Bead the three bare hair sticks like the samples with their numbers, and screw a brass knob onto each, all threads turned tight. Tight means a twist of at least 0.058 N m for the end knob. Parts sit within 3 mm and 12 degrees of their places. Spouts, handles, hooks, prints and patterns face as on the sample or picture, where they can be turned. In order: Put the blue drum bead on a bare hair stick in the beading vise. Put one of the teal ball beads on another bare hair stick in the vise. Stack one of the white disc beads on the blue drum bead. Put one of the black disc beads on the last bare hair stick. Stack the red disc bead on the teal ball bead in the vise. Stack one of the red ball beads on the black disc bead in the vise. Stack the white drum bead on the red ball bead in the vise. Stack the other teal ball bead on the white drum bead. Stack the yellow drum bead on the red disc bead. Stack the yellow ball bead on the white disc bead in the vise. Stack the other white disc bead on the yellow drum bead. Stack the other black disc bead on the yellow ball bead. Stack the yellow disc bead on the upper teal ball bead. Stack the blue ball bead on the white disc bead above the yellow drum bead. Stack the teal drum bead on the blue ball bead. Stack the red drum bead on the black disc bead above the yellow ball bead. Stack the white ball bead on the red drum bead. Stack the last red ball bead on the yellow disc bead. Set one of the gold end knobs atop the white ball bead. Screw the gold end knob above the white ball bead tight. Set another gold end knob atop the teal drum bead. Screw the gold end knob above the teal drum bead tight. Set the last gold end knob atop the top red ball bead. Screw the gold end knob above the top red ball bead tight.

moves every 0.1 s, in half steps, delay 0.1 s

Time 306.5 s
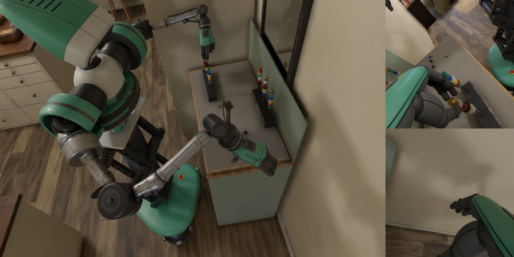C552 R524676352500600500597500476096t515488623i521606624m504606625r487607622l472604602e429654318 L490706540499600500496500600016t519468624i525436625m505437625r491458557l478459552e413663550

Lt497502500r500501506l500500504
Ll500501502
Lt498496500i500505500m500504500r499501505l500501504
L500498500500502500500t499496500
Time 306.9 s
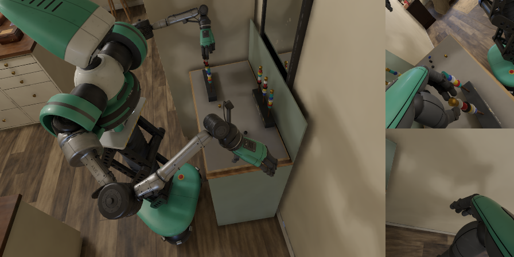C552 R525676352500600500597500476096t515488623i521606624m504606625r487607622l472604602e429654318 L490706539499600500497500600018t516470624i524436625m506437625r491460564l478460556e413663550

Lt500496500i500505500
L500500500500504500500t500496500i500504500m500499500
Lt500496499i499503499m500502499
L500500500500504500500t502484494i498509496m500508496r500499498l501499498
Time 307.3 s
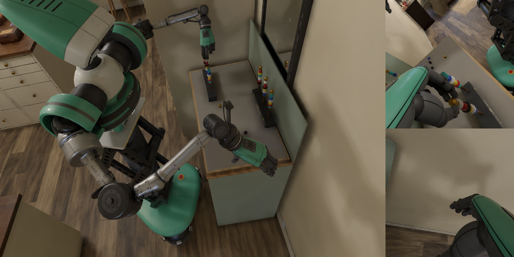C552 R524676352500600500597500476096t515488623i521606624m504606625r487607622l472604602e429654318 L490706539499600500499500600012t515466625i524441626m506439625r490460566l478461560e413663550

L500500500500524500500t503477491i498512495m500512495r500500497
L500500500500562500500l501499497e551452510
L503498500500590500500t502478491i498512496m499510496r500500497l501500497
L501498498500600500500t500478491r500500497
